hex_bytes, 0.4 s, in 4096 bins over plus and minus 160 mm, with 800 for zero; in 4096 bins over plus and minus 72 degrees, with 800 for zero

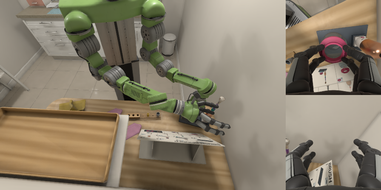R 291 485 228, 96 15 -25, -17 -41 -90, 107, tips 19 -61 146, 18 61 147, -18 61 147, -18 -61 146. L 325 790 438, -1 100 0, 90 1 -44, 46, tips 18 31 146, 18 -31 146, -18 -30 146, -18 31 146. Base. Camera 1706, -2 81 59, 100 3 0

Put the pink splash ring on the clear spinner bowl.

80080080080080080027B80080080080080080080080080080080080080280585F800800800C14800800800800800800800800800800800800800800800
